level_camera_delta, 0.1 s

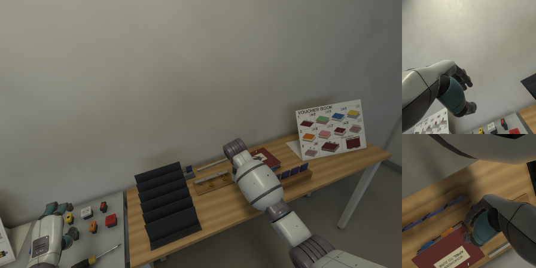R 169 742 716, 50 59 63, -43 80 -41, 24, tips 21 36 154, 34 80 155, 9 80 155. L -476 514 348, -33 61 72, 26 79 -55, 46, tips 21 -25 153, 33 -91 155, 9 -91 154. Base. Camera 822, -6 55 83, 99 10 0

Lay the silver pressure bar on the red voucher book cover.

R494478489507512523499t500500500i500500500m500500500 L498503500499497500500t500500500i500500500m500500500 B500500500
